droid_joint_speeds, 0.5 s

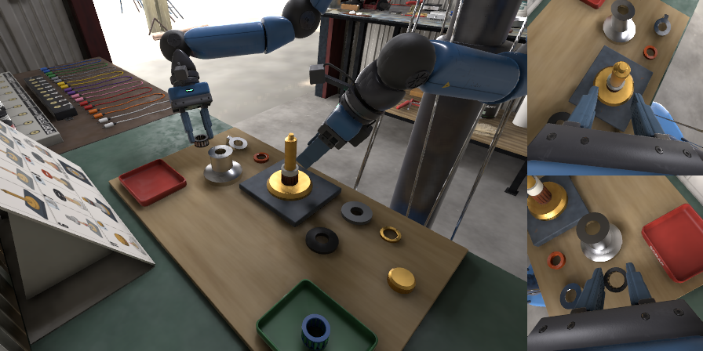R joints 28 25 64 35 -94 82, 565 -334 80, 19 55 -81, 94 -33 0, 35. L joints -22 6 99 25 -81 133, 489 -50 127, 20 -53 -82, -94 -35 0, 52. Torso joints 806. Base. Camera 886 257 441, -53 -60 -60, -73 68 -3

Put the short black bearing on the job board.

[0.01, 0.02, -0.07, 0.00, 0.03, -0.03, 0.72, -0.02, 0.01, -0.01, -0.01, 0.01, 0.01, 0.44, 0.000, 0.000, 0.000, 0.000]
